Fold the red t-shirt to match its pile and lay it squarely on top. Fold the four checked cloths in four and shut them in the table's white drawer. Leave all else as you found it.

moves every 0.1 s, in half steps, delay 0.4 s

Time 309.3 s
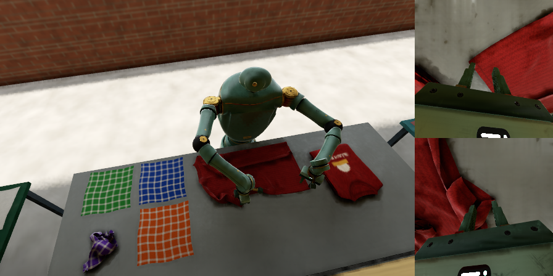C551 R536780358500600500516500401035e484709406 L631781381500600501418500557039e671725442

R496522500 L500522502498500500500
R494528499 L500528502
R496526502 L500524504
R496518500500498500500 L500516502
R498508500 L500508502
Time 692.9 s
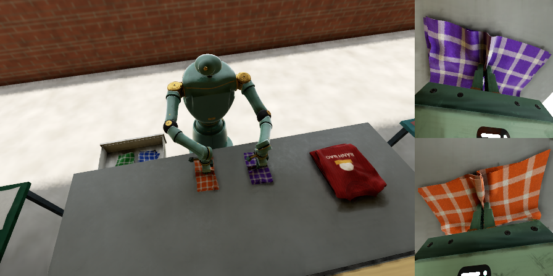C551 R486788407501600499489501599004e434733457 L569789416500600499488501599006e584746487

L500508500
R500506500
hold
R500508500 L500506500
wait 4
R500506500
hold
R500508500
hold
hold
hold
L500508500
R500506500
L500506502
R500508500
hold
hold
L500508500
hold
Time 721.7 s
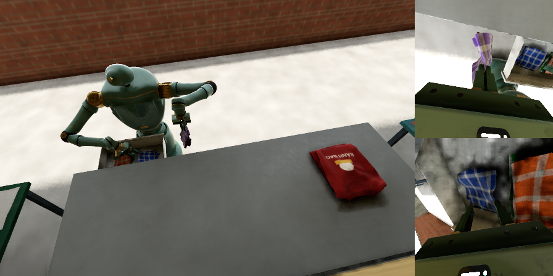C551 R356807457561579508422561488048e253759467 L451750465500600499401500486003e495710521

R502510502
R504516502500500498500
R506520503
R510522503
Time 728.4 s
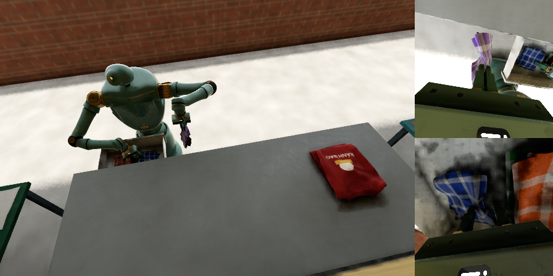C551 R359820458542590506411543485040e265764461 L451750465500600499401500486003e495710521

hold
R506496503500500496508
R512494503501500492512
R514494504
R512500503500500498497
R510502501499500508500
R506506501498500518497
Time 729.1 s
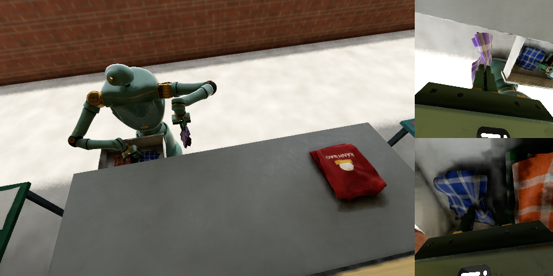C551 R361820458544590506412544485052e265765461 L451750465500600499401500486003e495710521

R506508501495500524500
R504506500495500524497
R504506500495500524500
R502506500495500522495
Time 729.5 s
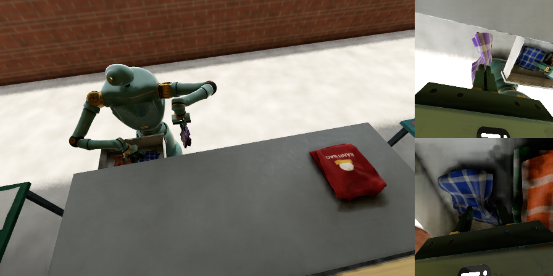C551 R363820458540592506410540485047e269765459 L451750465500600499401500486003e495710521

R504504502498500514500
R504502502499500506495
R504500502500500500500
R504500500500500498495
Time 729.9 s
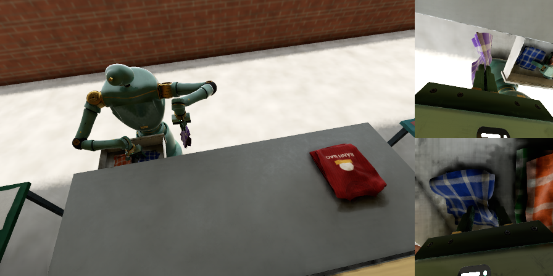C551 R363821458525597504405526485039e279763453 L451750465500600499401500486003e495710521

R504500502501500494500
R504498502501500492494
R504498502501500490500
R506498501501500488490
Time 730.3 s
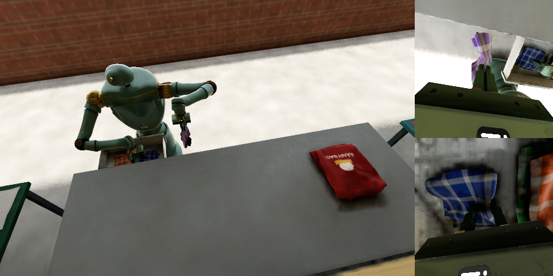C551 R364822459522598503404522485029e281763452 L451750465500600499401500486003e495710521

R506500501502500486490
R506500503502500484500
R506500503502500486500
R502500502503500488494
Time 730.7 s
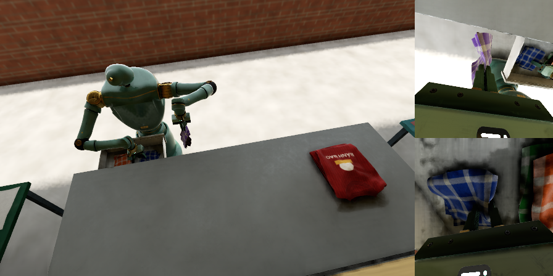C551 R365822459527596504405528485013e278764454 L451750465500600499401500486003e495710521

R502500500501500492494
R502502500501500494500
hold
hold
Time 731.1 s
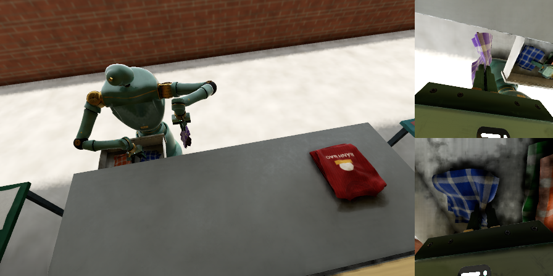C551 R366822459537593505408537485007e274767457 L451750465500600499401500486003e495710521

hold
hold
hold
R500490500500500502500
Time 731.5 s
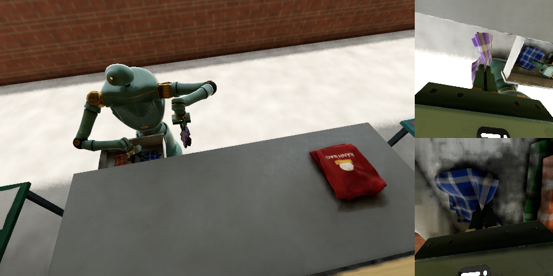C551 R366822459540591506410540485007e273767458 L451750465500600499401500486003e495710521

R500480500499500506500
R502466500499500510500
R504456502499502512500
R508452501496502514500
R510452501496500514500
R512454501498500514500
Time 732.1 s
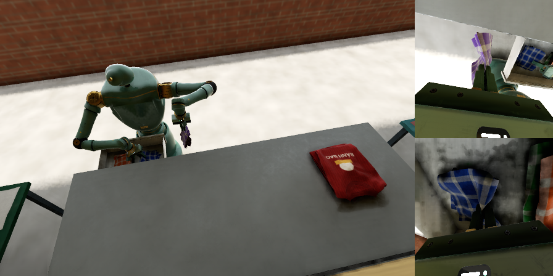C551 R367819459537593506408537485007e275765456 L451750465500600499401500486003e495710521

R514454502498500514500
R518456504498500514500
R522458505498500514500
R524458503498500514500
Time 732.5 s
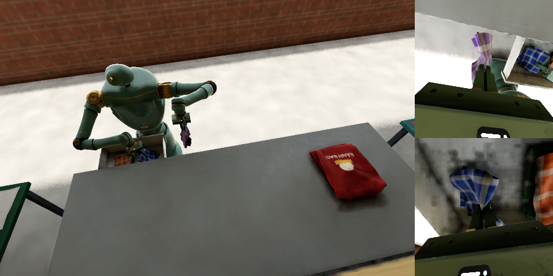C551 R369808459526596504405527485007e282758450 L451750465500600499401500486003e495710521

R524458503498500514500
R522458503496500516500
R520456504496500516500
R518454504499500512500
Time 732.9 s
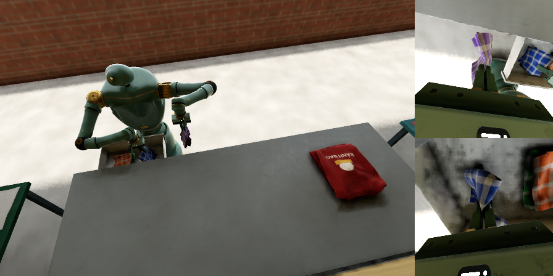C551 R373800460518598503403518485007e293751444 L451750465500600499401500486003e495710521

R514454502499500510500
R512452501499500510500
R510454501499500510500
R506460503499500508500
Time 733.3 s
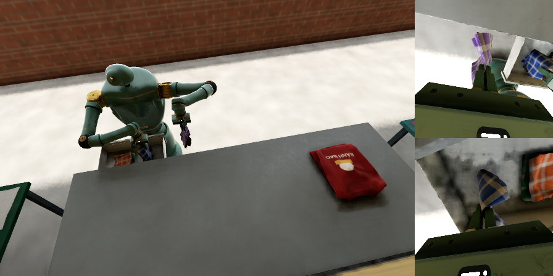C551 R377791461508600501401508485007e304742441 L451750465500600499401500486003e495710521

R502472500499500506500
R500484500
hold
hold
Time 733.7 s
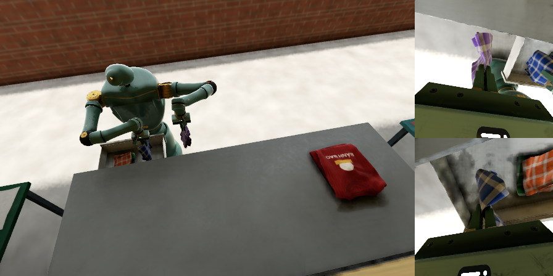C551 R379781461501600500401501485007e310734441 L451750465500600499401500486003e495710521

hold
hold
hold
hold
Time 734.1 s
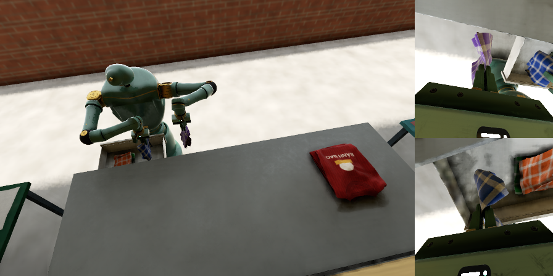C551 R379779461500600500401500485007e311732440 L451750465500600499401500486003e495710521

hold
hold
hold
hold
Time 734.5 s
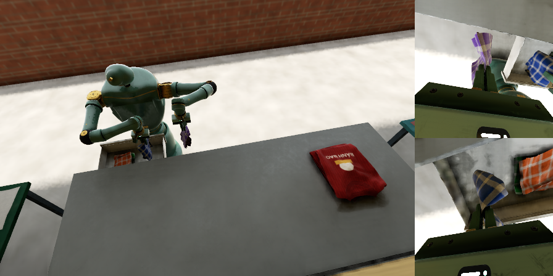C551 R379780461500600500401500485007e311732440 L451750465500600499401500486003e495710521

hold
hold
hold
hold
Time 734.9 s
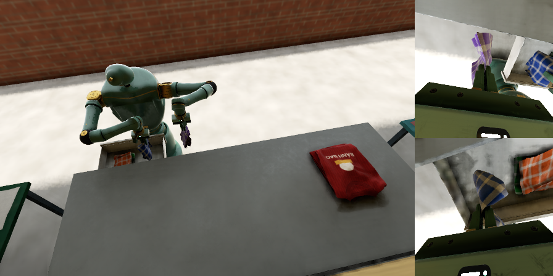C551 R379780461500600500401500485007e311732440 L451750465500600499401500486003e495710521

hold
hold
hold
hold
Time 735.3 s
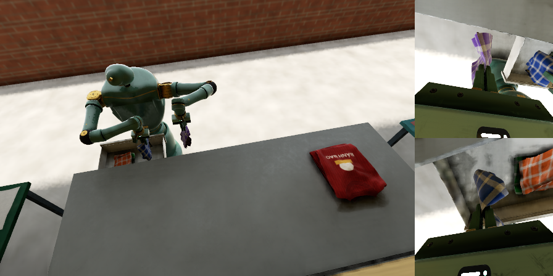C551 R379780461500600500401500485007e311732440 L451750465500600499401500486003e495710521

hold
hold
R500496502498492500500
R500496502498482500500
R500494502500472500500
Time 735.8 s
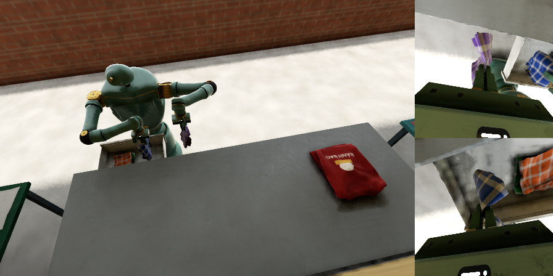C551 R379780461500600500401500485007e311732440 L451750465500600499401500486003e495710521

R498492500500464500500
R498492500500462500500
R500492502500460500500
R500492502500460500500
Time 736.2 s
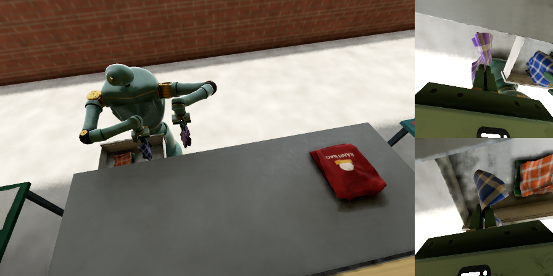C551 R379779461500600500404500474007e311730440 L451750465500600499401500486003e495710521

R500492500500462500500
R498494500500462500500
R498494502500460500500
R500494502500460500500
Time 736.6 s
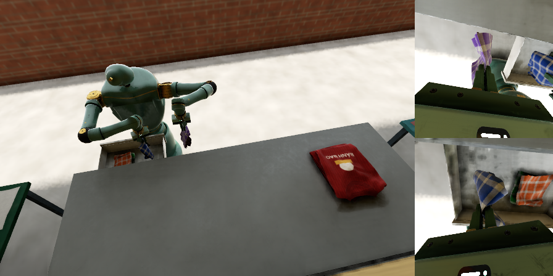C551 R379777461500600500415500447007e311727440 L451750465500600499401500486003e495710521

R500494500500462500500
R500496500500462500500
R500496500500462500500
R500496502500460500500
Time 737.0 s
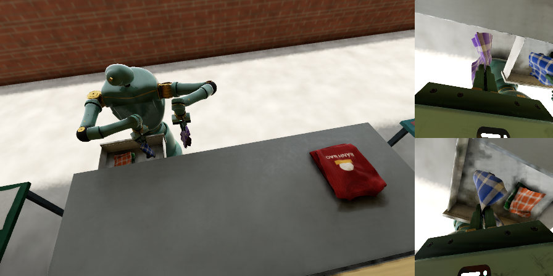C551 R379776461500600500433500426007e310723440 L451750465500600499401500486003e495710521

R500498502500460500500
R500498502500462500500
R500498500500462500500
R500500500500462500500
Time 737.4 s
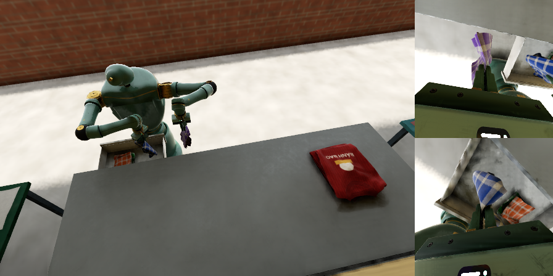C551 R380776461501600500457500410007e310720440 L451750465500600499401500486003e495710521

R500500500500460500500
R502498502500460500500
R502498502500462500500
R504500500500462500500
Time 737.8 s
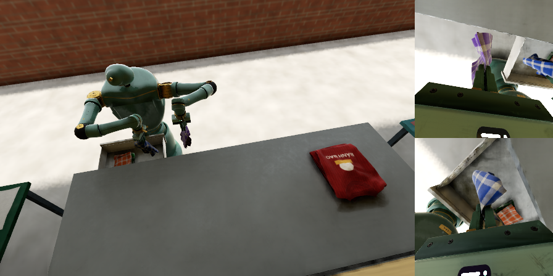C551 R380776461501600500487500401006e310718440 L451750465500600499401500486003e495710521

R504500500500462500500
R504498502500460500500e504496500
R504498502500460500500
R504498500500462500500
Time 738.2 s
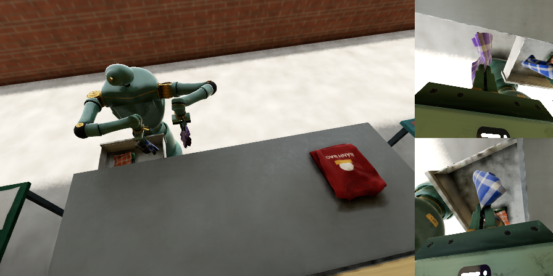C551 R380776461501600500512500401005e311716441 L451750465500600499401500486003e495710521

R502498500500462500500
R502500502500460500500
R504500502500460500500
R506500503500462500500
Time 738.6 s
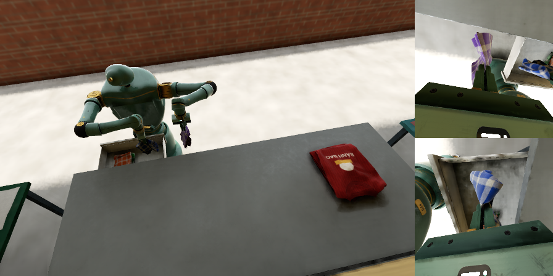C551 R381776461500600501540500408005e312715441 L451750465500600499401500486003e495710521

R506498503500462500500
R504500502500460500500
R504500500500460500500
R506502501500462500500
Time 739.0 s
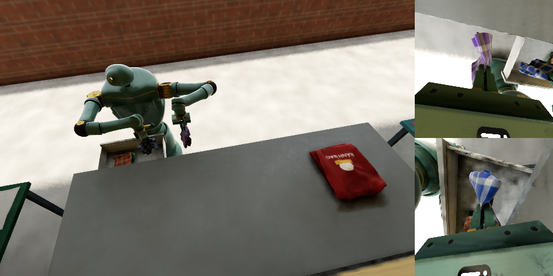C551 R382776461500600501567500426005e313713441 L451750465500600499401500486003e495710521

R508502501500462500500
R508504503500462500500
R506504503500460500500
R508504503500460500500
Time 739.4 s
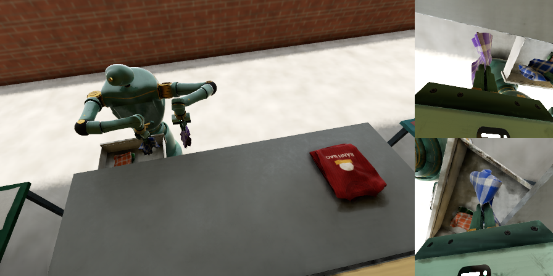C551 R383776461500600501585500447005e315711442 L451750465500600499401500486003e495710521

R508504503500460500500
R508506501500462500500
R508506501500462500500
R510506503500462500500
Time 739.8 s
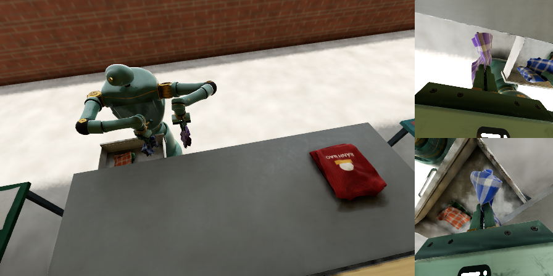C551 R385777462500600501596500471005e317710442 L451750465500600499401500486003e495710521

R510504503500462500500e508506501
R508504503500468500500e508506501
R506504503500478500500
R502502502498488500500
